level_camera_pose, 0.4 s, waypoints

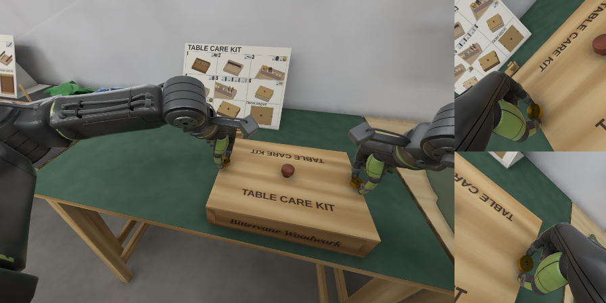R 298 327 301, 0 100 -1, 23 1 97, 18, tips 14 24 125, 17 68 125, 7 45 69, -10 42 62, -22 41 55. L -8 325 373, 0 100 1, -43 1 -90, 11, tips 15 -29 124, 15 -65 125, 7 -45 63, -10 -43 56, -22 -42 51. Base. Camera 416, 0 63 78, 100 0 0
R575582325500600499523501597018t500500500i500500500m500500500r500500500l500500500 L498581343500600501457501410011t500500500i500500500m500500500r500500500l500500500 B500500500

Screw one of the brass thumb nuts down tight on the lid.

R575582325500600499523501597004t486511499i513490499 L498582343500600501457501410000t500489497i502511497l501500500
